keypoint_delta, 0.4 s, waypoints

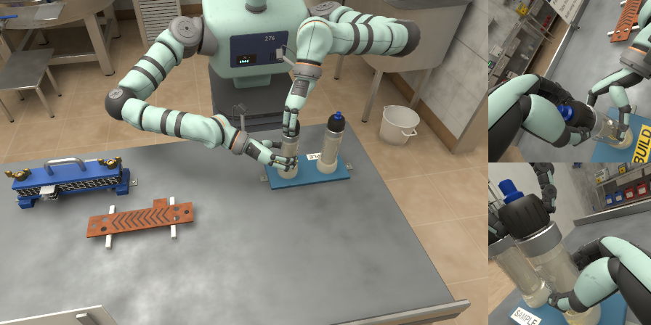R 108 625 624, 89 34 31, 33 0 -94, 37, tips 12 13 104, 18 61 105, 3 63 105. L 106 533 628, 1 100 0, 34 -1 94, 34, tips 13 -17 104, 18 -64 105, 3 -62 105. Base. Camera 711, -1 72 69, 100 1 0

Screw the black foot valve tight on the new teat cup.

R500501500504499487494499515t502521496i499487497m500490497 L501500500517500462481500535t501483496i500514497m500506499 B500500500
